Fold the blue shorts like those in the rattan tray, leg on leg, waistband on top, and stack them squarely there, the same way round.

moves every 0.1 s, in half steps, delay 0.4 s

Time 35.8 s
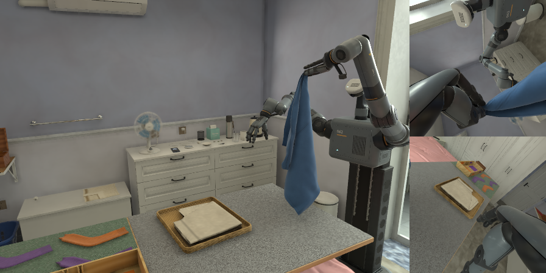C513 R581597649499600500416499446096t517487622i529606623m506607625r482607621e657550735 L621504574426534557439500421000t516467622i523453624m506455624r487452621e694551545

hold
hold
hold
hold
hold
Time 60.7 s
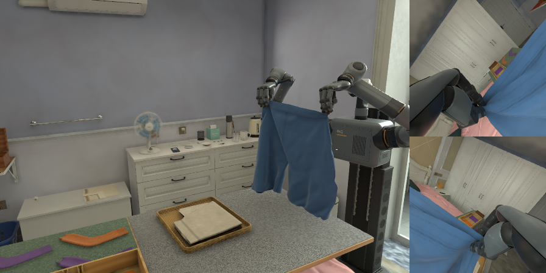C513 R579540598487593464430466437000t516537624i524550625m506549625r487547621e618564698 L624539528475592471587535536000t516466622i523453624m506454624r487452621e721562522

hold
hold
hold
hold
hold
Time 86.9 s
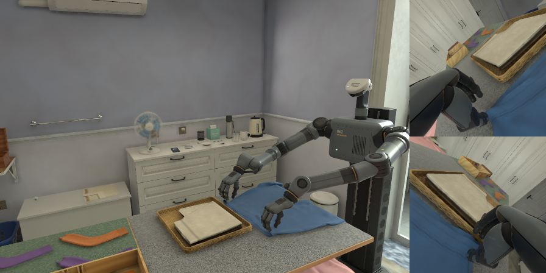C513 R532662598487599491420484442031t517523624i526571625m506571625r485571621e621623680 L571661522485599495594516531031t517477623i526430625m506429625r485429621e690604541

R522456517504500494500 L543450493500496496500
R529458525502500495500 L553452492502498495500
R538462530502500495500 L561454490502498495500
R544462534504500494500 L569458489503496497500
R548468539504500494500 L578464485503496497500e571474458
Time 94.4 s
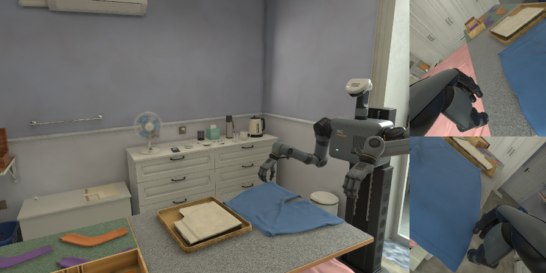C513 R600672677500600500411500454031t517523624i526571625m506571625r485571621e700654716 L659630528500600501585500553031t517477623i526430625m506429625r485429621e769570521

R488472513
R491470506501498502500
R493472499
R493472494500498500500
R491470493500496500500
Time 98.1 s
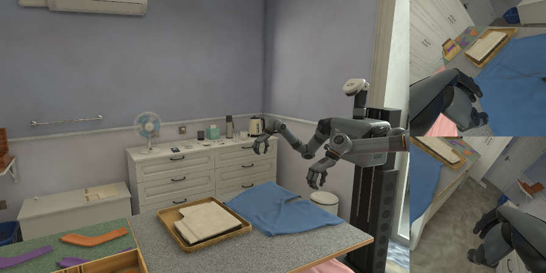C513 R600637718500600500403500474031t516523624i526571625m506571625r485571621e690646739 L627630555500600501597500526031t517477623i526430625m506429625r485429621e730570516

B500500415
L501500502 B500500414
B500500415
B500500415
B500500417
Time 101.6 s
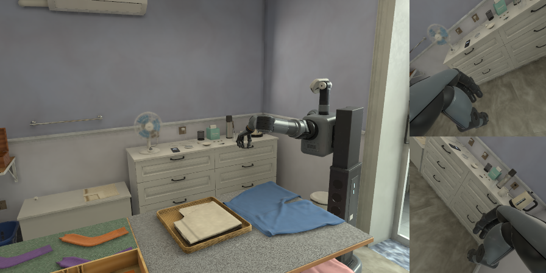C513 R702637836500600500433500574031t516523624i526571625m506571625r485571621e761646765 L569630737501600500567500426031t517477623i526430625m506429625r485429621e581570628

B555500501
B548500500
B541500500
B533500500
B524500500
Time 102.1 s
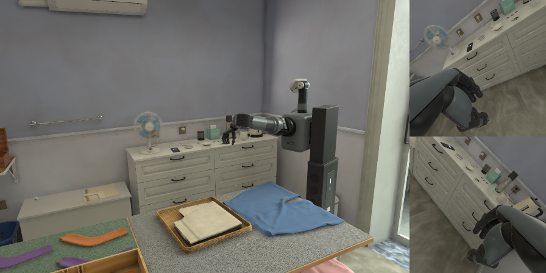C513 R678637863500600500433500574031t516523624i526571625m506571625r485571621e737646792 L545630764501600500567500426031t517477623i526430625m506429625r485429621e557570654

B514500500
L505496496 B506500501
B503500504
B505500511
B509500520
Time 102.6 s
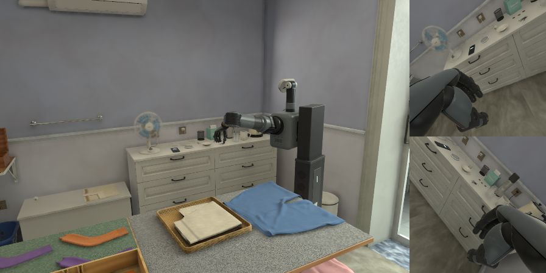C513 R664637879500600500433500574031t516523624i526571625m506571625r485571621e724646807 L531630780501600500567499426031t517477623i526430625m506429625r485429621e544570669

R494502502 B513500528
B516501535
L497502499 B520501542
R499498498 L498500496 B523501548
B526501552
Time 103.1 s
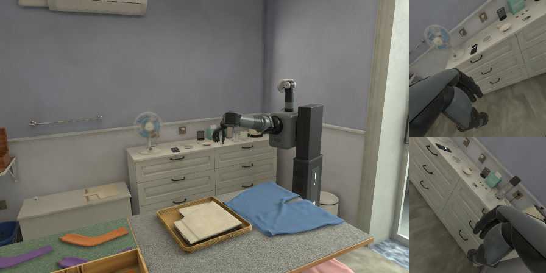C513 R658637881500600501431499572031t516523624i526571625m506571625r485571621e719646812 L528629778500600500569500428031t517477623i526430625m506429625r485429621e543570669

R496500502 B529502559
B532502565
L499500498500498500500 B534502569
B536502572
R499500498 L499500498 B537503577
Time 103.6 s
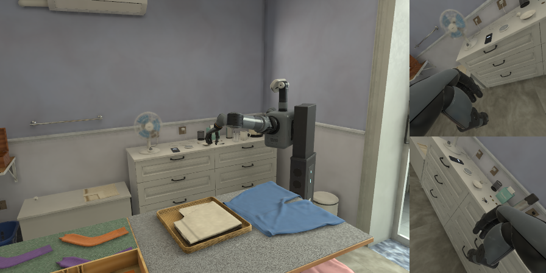C513 R624637886500600500420500560031t516523624i526571625m506571625r485571621e696646828 L513630764500600500580500440031t517477623i526430625m506429625r485429621e546570658

B539503581
B540503582
B541503582
B541504584
B541504584
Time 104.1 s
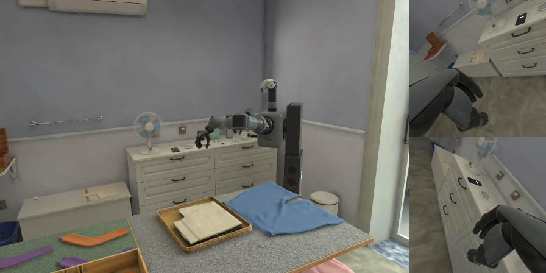C513 R570637884500600500407500537031t516523624i526571625m506571625r485571621e654646847 L495630736500600500593500464031t517477623i526430625m506429625r485429621e554570643

B541504583
B541503580
B540503578
B538503577
B536503575
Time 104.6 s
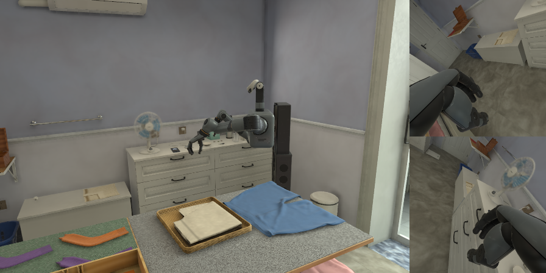C513 R508637862500600500400500506031t516523624i526571625m506571625r485571621e600646853 L483630698500600500600500495031t517477623i526430625m506429625r485429621e569570629

B534503570
B532503565
B530503560
B527502553
B524502546
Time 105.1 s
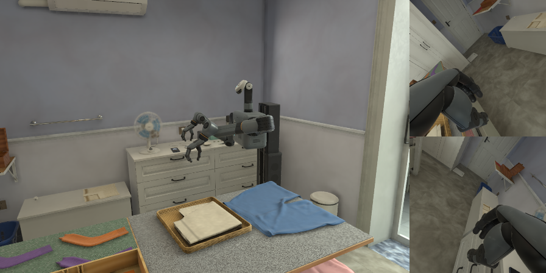C513 R458637825500600500403500477031t516523624i526571625m506571625r485571621e549646844 L483630661500600501597500524031t517477623i526430625m506429625r485429621e585570620

B521502541
R503498503 L501498502 B518501537
B515501529
B511501522
B507501516
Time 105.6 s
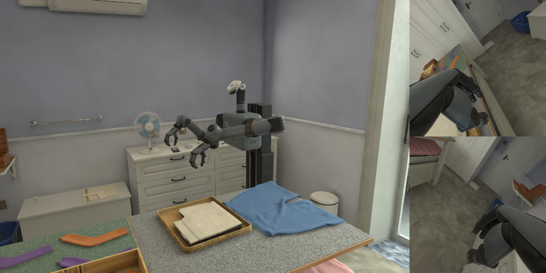C513 R430637788500600500410500456031t516523624i526571625m506571625r485571621e515646827 L490630634500600501589500545031t517477623i526430625m506429625r485429621e599570617

R502500504 L500498504500502500500 B503501509
B501501510
B501501521
L502500499 B502501533
B502501533
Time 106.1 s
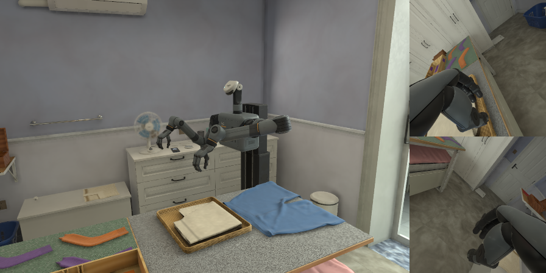C513 R420637770500600500415500447031t516523624i526571625m506571625r485571621e500646817 L495630623500600501584500554031t517477623i526430625m506429625r485429621e605570616

R500498496 B502501518
R501498502 B501501504
L498498505 B500501499
B500501501
R500500500 B500501505
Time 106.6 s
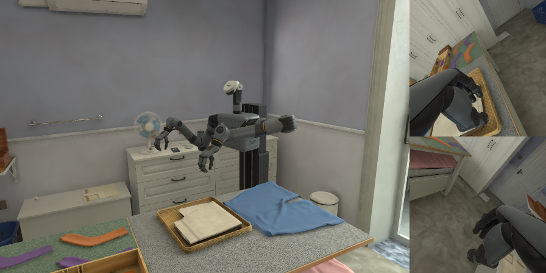C513 R418637758500600500420500441031t516523624i526571625m506571625r485571621e494646811 L503630617500600501580500559031t517477623i526430625m506429625r485429621e614570619

B500501508
B500501510
L500500500 B501501511
B501501511
B501501512
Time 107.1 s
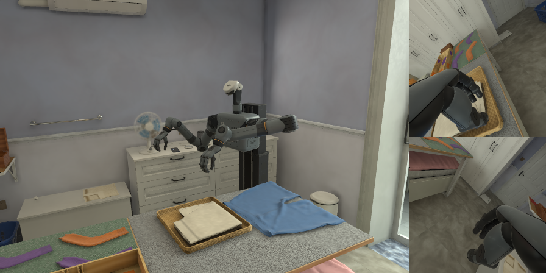C513 R417637757500600500420500440031t516523624i526571625m506571625r485571621e493646810 L504630617500600501580500560031t517477623i526430625m506429625r485429621e615570619

B501501513
B501501514
B501501515
B502501515
B502501517
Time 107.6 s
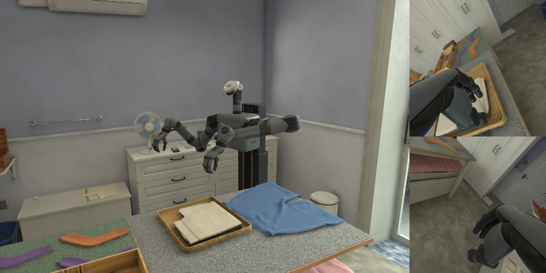C513 R416637750500600500423500437031t516523624i526571625m506571625r485571621e490646807 L509630614500600501577500564031t517477623i526430625m506429625r485429621e619570621

B501501516
B501501517
B502501518
B502501518
B501501517
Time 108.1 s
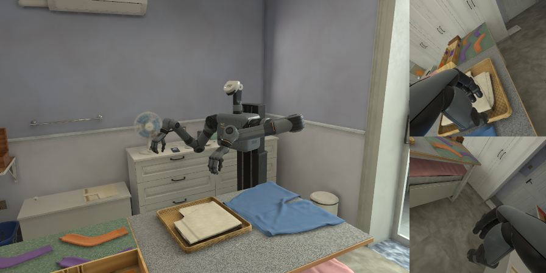C513 R415637741500600500427500432031t516523624i526571625m506571625r485571621e485646801 L516630610500600501573500568031t517477623i526430625m506429625r485429621e625570623

B501501517
B501501518
B502501518
B502501517
B501501515
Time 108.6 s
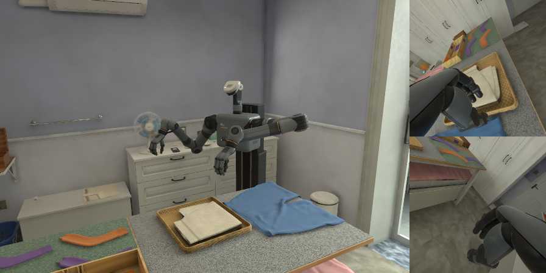C513 R415637730500600500431500428031t516523624i526571625m506571625r485571621e481646796 L524630606500600501569500572031t517477623i526430625m506429625r485429621e632570627

B501501514
B501501514
B501501514
B501501512
B501501511
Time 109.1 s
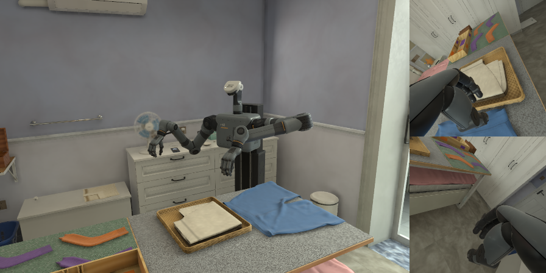C513 R415637720500600500436500423031t516523624i526571625m506571625r485571621e477646789 L532630603500600501564500577031t517477623i526430625m506429625r485429621e639570630

B501501509
B501501508
B501501507
B500501505
B500501504
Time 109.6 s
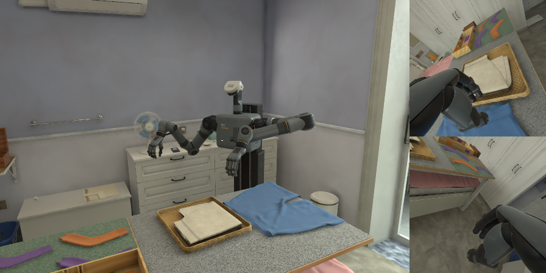C513 R416637712500600500440500420031t516523624i526571625m506571625r485571621e474646784 L538630601500600501560500580031t517477623i526430625m506429625r485429621e643570634

hold
hold
hold
B500500500
hold
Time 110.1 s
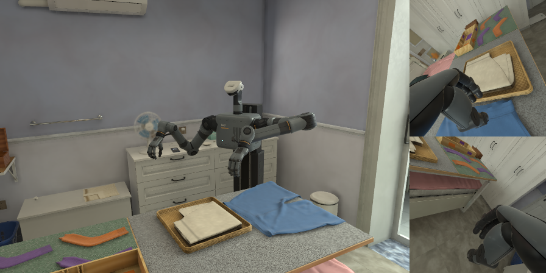C513 R416637709500600500441500419031t516523624i526571625m506571625r485571621e473646782 L541630600500600501559500581031t517477623i526430625m506429625r485429621e645570635

hold
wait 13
B493500500
B480500500
B468500503
B466499508
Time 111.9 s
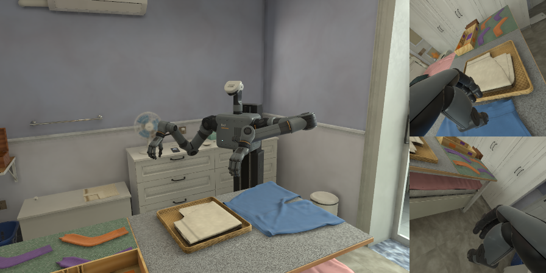C513 R416637709500600500442500419031t516523624i526571625m506571625r485571621e472646782 L541630600500600501558500581031t517477623i526430625m506429625r485429621e646570635

B475499509
B490499509
B498499514
B498499524
R499500498 B495499538
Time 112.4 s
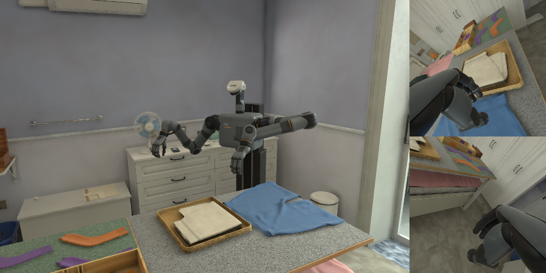C513 R422637720500600500441500420031t516523624i526571625m506571625r485571621e480646792 L546629610500600500559500581031t517477623i526430625m506429625r485429621e651570643

L510494509 B493499553
R508494503 B491499564
L504500498 B490499571
B490499575
R499502498 B491499576
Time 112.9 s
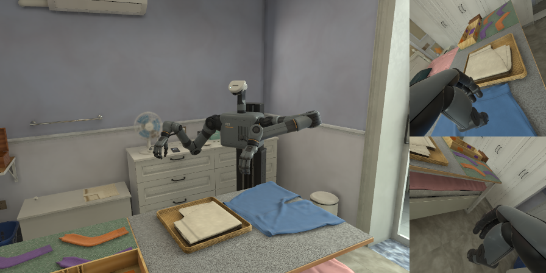C513 R426638710500600500447500415031t516523624i526571625m506571625r485571621e478646788 L558630610500600501553499585031t517477623i526430625m506429625r485429621e661570653

B491499573
B491499566
L500500500 B492499557
R496500502 B494499545
B495499531
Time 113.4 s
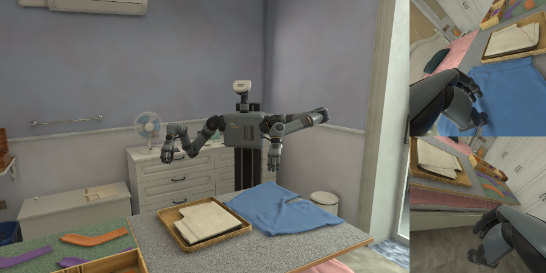C513 R444637679500600500470500405031t516523624i526571625m506571625r485571621e474646766 L597630616500600501530500596031t517477623i526430625m506429625r485429621e685570683

L497500499 B497499515
R497502503 L496500500 B502499508
B511499517
R500502496 B521500536
L503504492 B530501555
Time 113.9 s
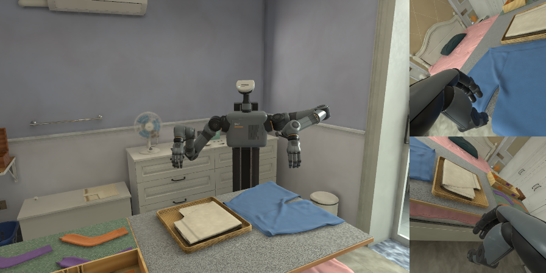C513 R462637658500600500490500401031t516523624i526571625m506571625r485571621e474646750 L624630626499600500510500599031t517477623i526430625m506429625r485429621e697570709

B536501565
B538502566
R502498499 B536502564
L500498504 B530501555
B522501539
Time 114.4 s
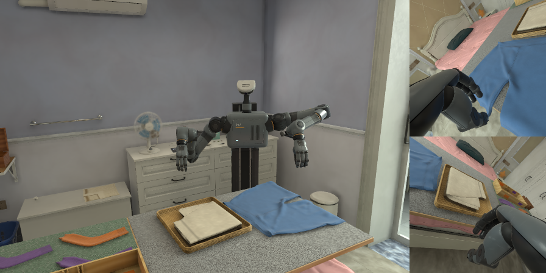C513 R471637640500600499499499400031t516523624i526571625m506571625r485571621e475646732 L635629624500600500500500600031t517477623i526430625m506429625r485429621e701570713

R496498506 B512500521
L495496504
R494498507
L494496502
L499500498
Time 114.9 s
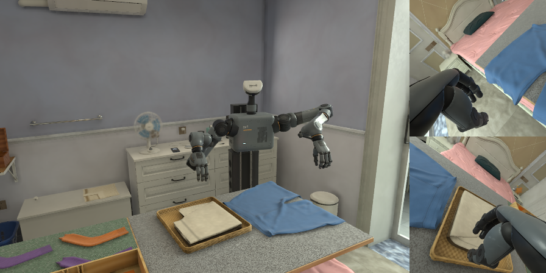C513 R498637602500600500520500402031t516523624i526571625m506571625r485571621e482646694 L663630621499600500480499598031t517477623i526430625m506429625r485429621e707570723

hold
hold
hold
R500500500t500499500m500501500 L498498501t500501500i500499500
R509500490t500495500i500505500m500505500r500505500 L498500490t500505500i501495500m500495500r500495500
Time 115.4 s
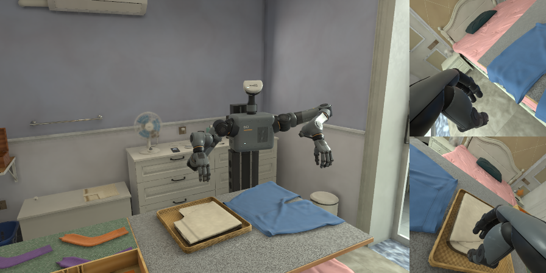C513 R499637602500600500521500402031t516523624i526571625m506571625r485571621e482646692 L663629622499600500479500598031t517477623i526430625m506429625r485429621e707570723

R523500478 L498502475500498500500
R539500463500498500500 L496502458t500504500
R549500450 L495504446500496500500
R559500439500498500500 L493506436
R566502434500498500500 L493506429499496498500
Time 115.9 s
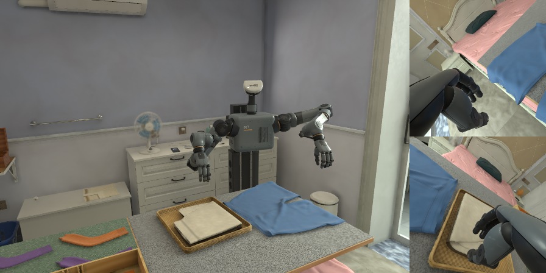C513 R500637601500600500521500402034t516522624i526572625m506572625r485572621e482646692 L663630621499600500479500598034t517478624i526428625m506428625r485428621e707571722

R570502433500498500500 L494508427499494498500
R570500433498496501500 L495512429
R568500434 L496514431498496501500
R566502434499498498500 L496514432497494499500e481520443
R567502436499498498500 L495516435497494499500
